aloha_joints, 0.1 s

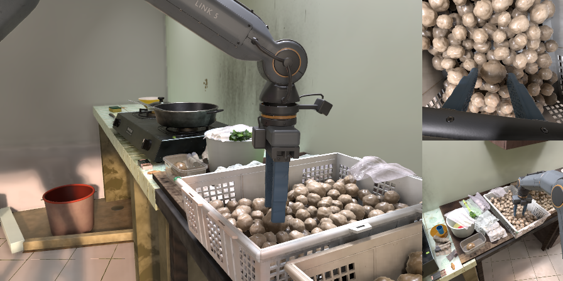R joints 45 40 82 0 58 0, 539 -479 75, 0 0 -100, -70 -71 0, 55. Torso joints 584. Camera 24 -808 357, 70 68 -24, 70 -72 0
[0.782, 0.696, 1.436, -0.003, 1.007, 0.001, 0.43, 0.584]

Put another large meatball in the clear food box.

[0.782, 0.711, 1.446, -0.002, 0.979, 0.001, 0.43, 0.584]
